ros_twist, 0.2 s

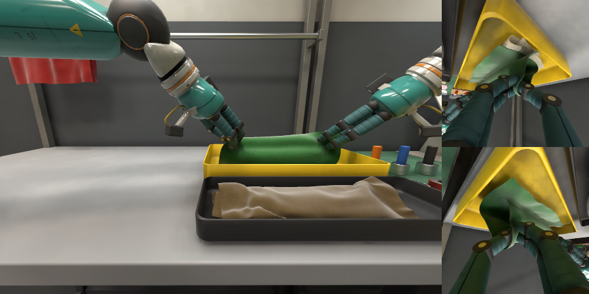R 530 -237 77, 46 56 -69, -77 63 0, 0, tips 0 -4 147, 12 4 147, -12 4 148. L 530 -25 74, 44 -55 -70, 78 62 0, 0, tips 0 7 146, 12 -1 147, -12 -2 147. Base. Head 0 13. Camera 193 0 135, 98 0 -22, 0 -100 0

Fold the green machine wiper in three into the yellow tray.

right_twist: {linear: {x: -0.010, y: 0.003, z: -0.041}, angular: {x: -0.11, y: 0.07, z: 0.03}}
right_gripper: {position: 0.000}
right_thumb: {thumb_x: 0.000, thumb_y: 0.000, thumb_z: 0.000}
right_index: {index_x: 0.000, index_y: 0.000, index_z: 0.000}
right_middle: {middle_x: 0.000, middle_y: 0.000, middle_z: 0.000}
left_twist: {linear: {x: -0.020, y: 0.001, z: -0.035}, angular: {x: 0.08, y: 0.06, z: -0.03}}
left_gripper: {position: 0.000}
left_thumb: {thumb_x: 0.000, thumb_y: 0.000, thumb_z: 0.000}
left_index: {index_x: 0.000, index_y: 0.000, index_z: 0.000}
left_middle: {middle_x: 0.000, middle_y: 0.000, middle_z: 0.000}
cmd_vel: {linear: {x: 0.000, y: 0.000}, angular: {z: 0.00}}
head: {pan: 0.00, tilt: 0.00}
